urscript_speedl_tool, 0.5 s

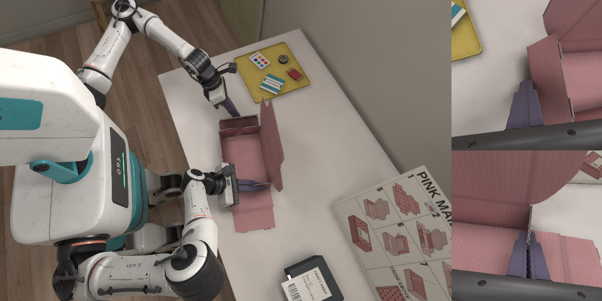R 87 843 207, 80 59 9, 11 0 -99, 2. L 9 812 469, 44 87 -21, 11 -28 -95, 0. Base. Camera 863, -4 93 38, 100 4 0

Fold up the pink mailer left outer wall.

speedl(in_tool([0.000, 0.000, 0.000, 0.00, 0.00, 0.00]), a=5) # right
rq_move(247) # right
speedl(in_tool([0.006, 0.018, -0.015, -0.24, -0.01, -0.10]), a=5) # left
rq_move(195) # left
set_base([0.000, 0.000, 0.000])
